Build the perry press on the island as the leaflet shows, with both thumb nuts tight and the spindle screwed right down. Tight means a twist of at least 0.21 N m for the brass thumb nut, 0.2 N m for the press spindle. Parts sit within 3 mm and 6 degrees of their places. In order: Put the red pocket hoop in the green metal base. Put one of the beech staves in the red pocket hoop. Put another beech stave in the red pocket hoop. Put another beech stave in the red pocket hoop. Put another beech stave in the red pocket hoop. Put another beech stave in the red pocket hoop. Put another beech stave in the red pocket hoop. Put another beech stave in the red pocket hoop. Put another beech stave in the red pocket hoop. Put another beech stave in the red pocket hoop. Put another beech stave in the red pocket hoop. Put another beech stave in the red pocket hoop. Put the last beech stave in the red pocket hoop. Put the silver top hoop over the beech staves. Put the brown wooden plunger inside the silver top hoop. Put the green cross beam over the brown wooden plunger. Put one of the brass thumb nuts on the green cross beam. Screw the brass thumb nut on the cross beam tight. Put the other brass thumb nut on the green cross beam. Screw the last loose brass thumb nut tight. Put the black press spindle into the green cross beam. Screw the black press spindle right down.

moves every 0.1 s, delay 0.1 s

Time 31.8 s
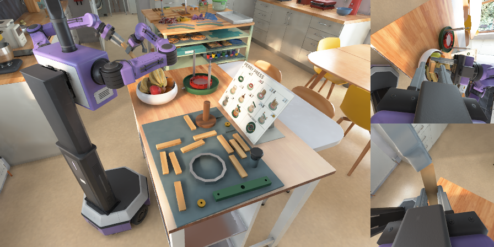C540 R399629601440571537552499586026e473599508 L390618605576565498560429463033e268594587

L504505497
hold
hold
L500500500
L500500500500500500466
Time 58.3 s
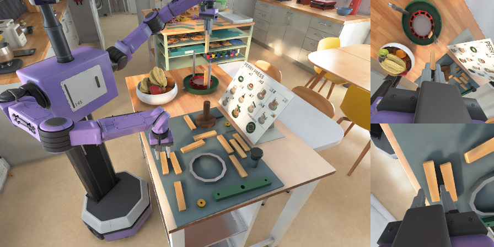C540 R470677407500600500598500519038e399604366 L529593564500600497581498441011e454574556

L519560535503497500500
L513565525503497500500
L508569516
L504571508
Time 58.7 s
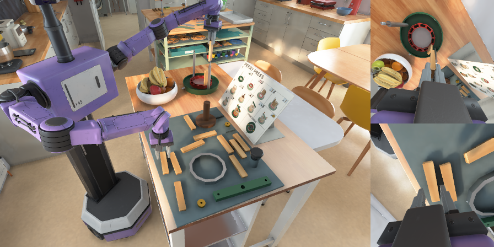C540 R470677407500600500598500519038e399604366 L536612577499600500583500445011e459582555

L501571503
L500570500
L499560499
L499548499
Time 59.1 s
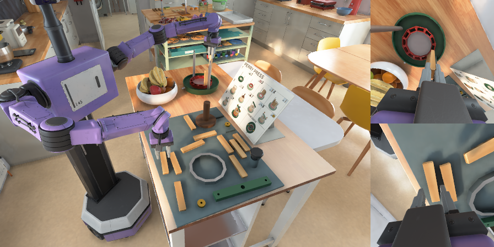C540 R470677407500600500598500519038e399604366 L537636579499600501584501446011e456592563

L500530499
L500515499
hold
hold
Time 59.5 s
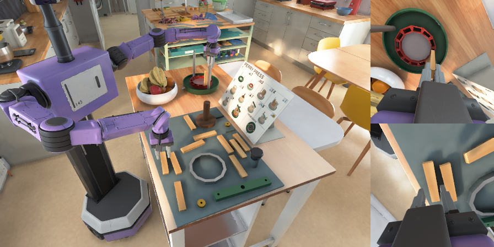C540 R470677407500600500598500519038e399604366 L538649579500600500584500446011e455596566

L499500500
hold
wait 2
R500505499 L500502499
R501511499500499499500 L501505499500500499500
